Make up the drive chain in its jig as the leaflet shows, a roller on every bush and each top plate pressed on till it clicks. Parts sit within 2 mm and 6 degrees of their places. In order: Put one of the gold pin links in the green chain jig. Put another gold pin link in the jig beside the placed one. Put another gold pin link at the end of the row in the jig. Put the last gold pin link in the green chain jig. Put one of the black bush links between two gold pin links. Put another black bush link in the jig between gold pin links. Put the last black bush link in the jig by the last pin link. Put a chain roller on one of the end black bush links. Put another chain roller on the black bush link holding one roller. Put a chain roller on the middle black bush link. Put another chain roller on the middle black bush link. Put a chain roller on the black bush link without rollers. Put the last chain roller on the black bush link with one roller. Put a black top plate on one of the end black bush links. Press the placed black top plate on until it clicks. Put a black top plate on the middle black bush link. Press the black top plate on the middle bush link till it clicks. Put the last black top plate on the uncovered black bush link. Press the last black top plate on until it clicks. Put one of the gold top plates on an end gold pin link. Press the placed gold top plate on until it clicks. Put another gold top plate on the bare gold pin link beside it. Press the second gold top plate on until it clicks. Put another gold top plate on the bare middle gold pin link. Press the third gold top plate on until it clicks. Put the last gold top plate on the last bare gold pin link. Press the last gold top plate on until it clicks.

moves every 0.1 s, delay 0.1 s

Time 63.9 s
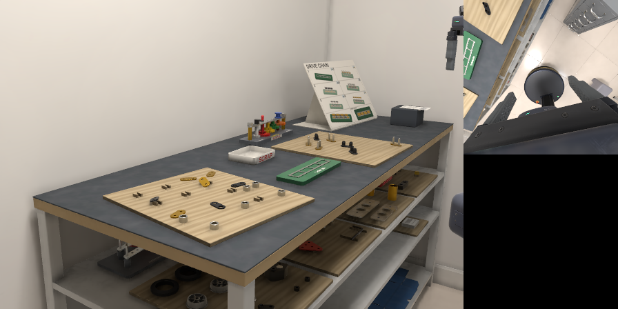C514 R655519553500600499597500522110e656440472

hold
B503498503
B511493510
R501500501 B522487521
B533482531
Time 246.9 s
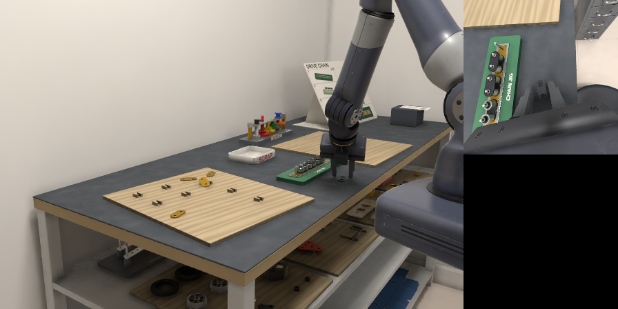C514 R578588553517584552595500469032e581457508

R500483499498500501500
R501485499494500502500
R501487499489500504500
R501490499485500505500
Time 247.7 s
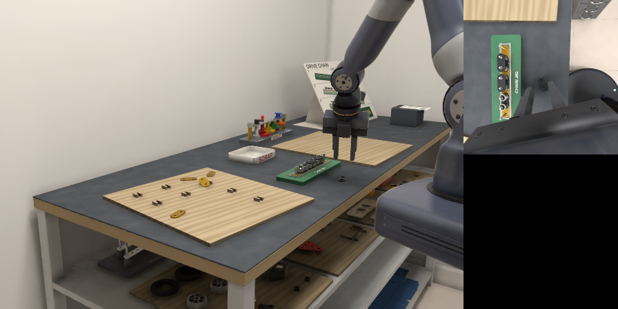C514 R578578552509596526595499469032e596448501

R501504502484499506500
R500506501487499505500
R500506500492500503500
hold
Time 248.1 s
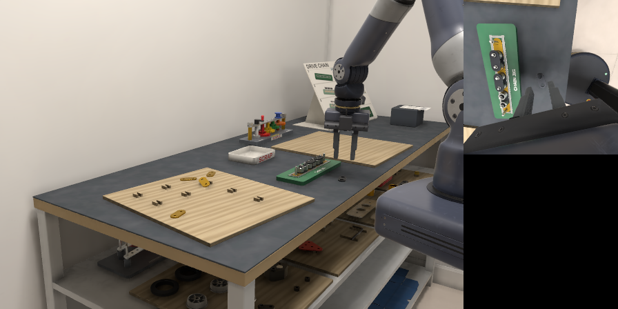C514 R578579553500600501595500469032e599451509

hold
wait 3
R501500499
hold
hold
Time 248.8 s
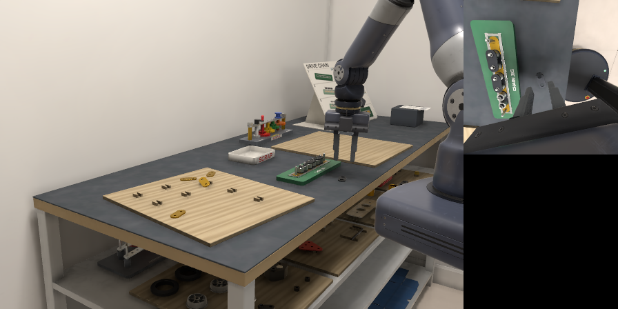C514 R578580552500600500595500469032e599451510

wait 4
R500505499
R500511498
R499518498
R499522498
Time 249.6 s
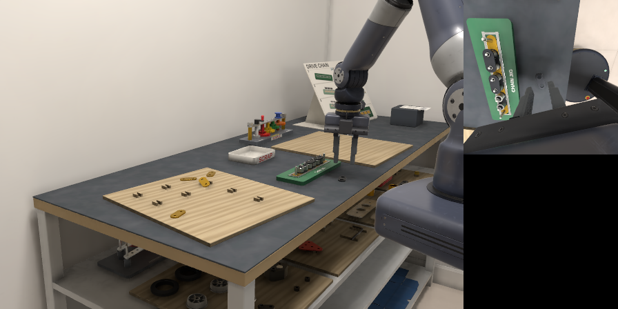C514 R578583552500600500595500469032e597454513

R499521498
R500517499
R500511499
R500506499
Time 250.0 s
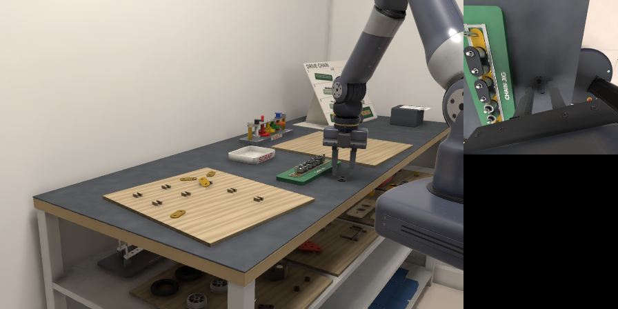C514 R578591552500600500595500469032e595458517

hold
R501500500
R501500500500499500468
hold
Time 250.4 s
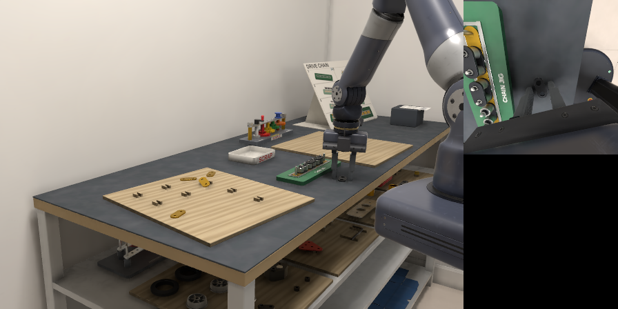C514 R577593551500600500595500469031e594458518

hold
hold
hold
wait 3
R500494500
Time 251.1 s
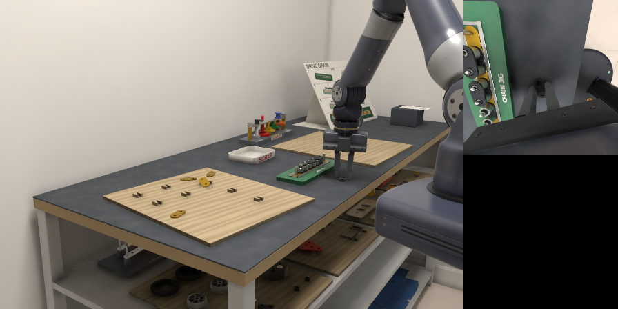C514 R578593551500600500595500470019e594458518

R500487500500501500500
R497475500500503500500
R492466501500505500500
R480468504500509500500
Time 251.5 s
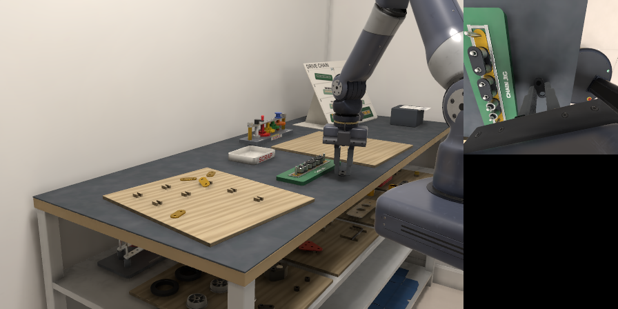C514 R577587552500600500595500468019e596455514

R468477508500513501500
R460489510499514501500
R457498510499514500500
R463505509500511500500
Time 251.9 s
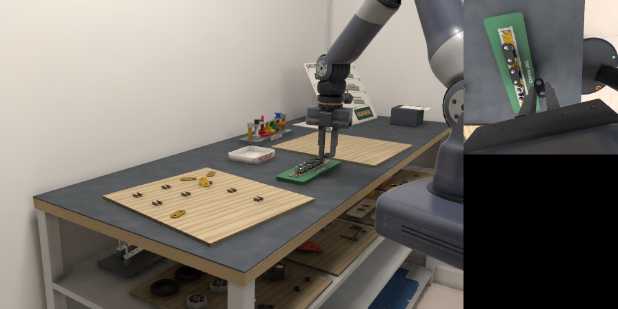C514 R564577554500600500588500452019e593453509

R472508507500508501500
R485509503500504501500
R495509501
hold
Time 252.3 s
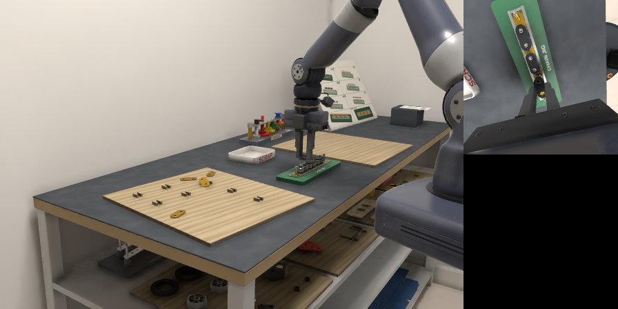C514 R551580557500600500581499441019e584459513

hold
hold
hold
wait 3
R500502499
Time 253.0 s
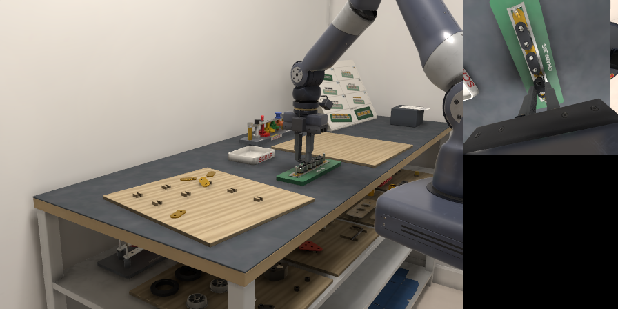C514 R551581557500600500581500442019e584459513

R500505498
R500505499
R500505499
R500504499
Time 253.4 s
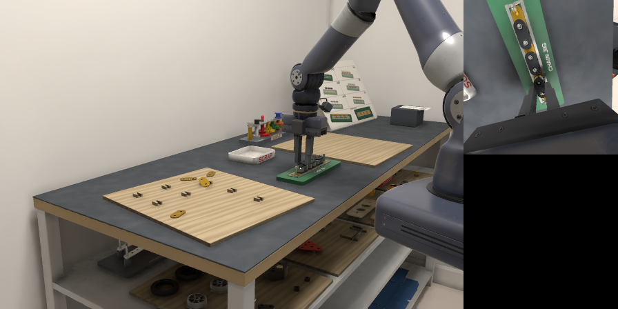C514 R551583557500600500581500442019e583460514

R500503498
hold
R501501500500500500510
R501500500500500500505
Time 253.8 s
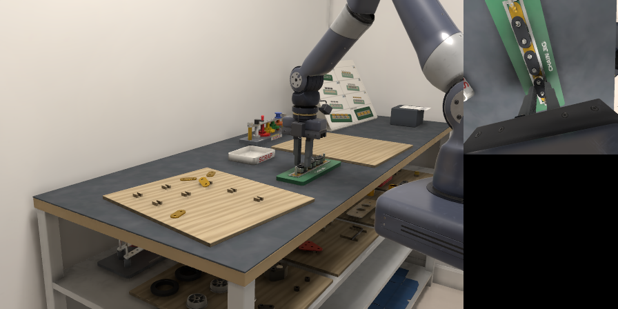C514 R551585556500600500581500442020e583461514

R501500500
hold
hold
hold
hold
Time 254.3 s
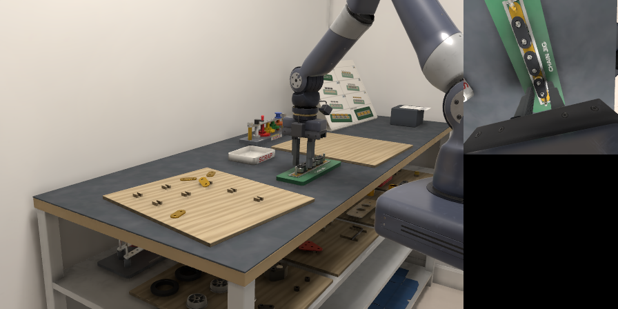C514 R551585556500600500581499442029e583461514

hold
hold
R501496500
R501493500
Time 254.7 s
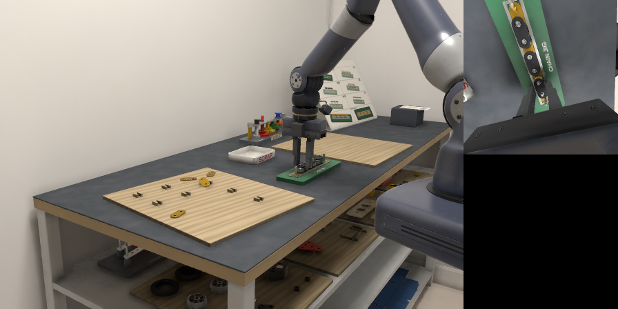C514 R551585556500600500581499442024e583461514

R501494500
R502496500
hold
R501499499
